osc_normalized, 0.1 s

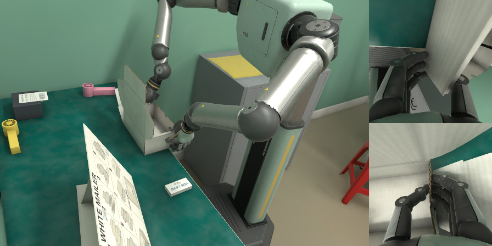R 514 -217 851, 53 7 -85, 14 -99 0, 0, tips 0 -8 144, 23 9 146, 0 8 146, -23 7 146. L 386 -12 834, 9 -52 -85, 34 -78 52, 12, tips 0 12 144, 23 -13 145, 0 -17 145, -23 -8 143. Base. Camera 771 906 1622, -34 -75 -57, -93 34 12

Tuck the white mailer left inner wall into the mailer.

[0.000, 0.000, 0.000, 0.000, 0.000, 0.000, 1.00, 0.000, 0.000, 0.000, 0.000, 0.000, 0.000, 0.000, 0.000, 0.000, 0.000, 0.000, 0.000, 0.004, -0.005, -0.031, 0.000, 0.000, 0.000, 1.00, 0.000, 0.012, 0.012, 0.000, -0.006, 0.006, 0.000, -0.006, 0.006, 0.000, -0.006, 0.006, 0.000, 0.000, 0.000]
